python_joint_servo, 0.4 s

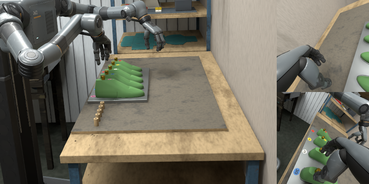R joints 43 43 -48 134 71 -73 -7, 386 42 171, 1 1 -100, -2 100 1, 62, tips 17 8 124, 27 86 125, 6 86 125, -13 40 66. L joints 13 73 -14 118 66 -61 17, 561 319 170, 0 -1 -100, -94 34 0, 50, tips 17 -13 124, 27 -79 125, 6 -80 125, -13 -40 67. Torso joints 715. Base. Camera 1127 -1660 634, -30 90 -32, 95 30 -4
right.servo_j([0.743, 0.756, -0.839, 2.337, 1.241, -1.272, -0.118])
right.gripper.move(0.062)
right.move_thumb(0.017, 0.008, 0.124)
right.move_index(0.027, 0.086, 0.125)
right.move_middle(0.006, 0.086, 0.125)
right.move_ring(-0.013, 0.040, 0.066)
left.servo_j([0.230, 1.282, -0.241, 2.068, 1.147, -1.065, 0.304])
left.gripper.move(0.050)
left.move_thumb(0.017, -0.013, 0.124)
left.move_index(0.027, -0.079, 0.125)
left.move_middle(0.006, -0.080, 0.125)
left.move_ring(-0.013, -0.040, 0.067)
torso.move(0.715)
base.move(0.000, 0.000, 0.000)

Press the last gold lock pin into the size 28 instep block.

right.servo_j([0.457, 1.090, -0.578, 2.498, 1.234, -1.184, 0.004])
right.gripper.move(0.074)
right.move_thumb(0.017, 0.001, 0.123)
right.move_index(0.028, 0.092, 0.125)
right.move_middle(0.006, 0.092, 0.125)
right.move_ring(-0.013, 0.040, 0.067)
left.move_index(0.027, -0.080, 0.125)
left.move_ring(-0.013, -0.040, 0.066)
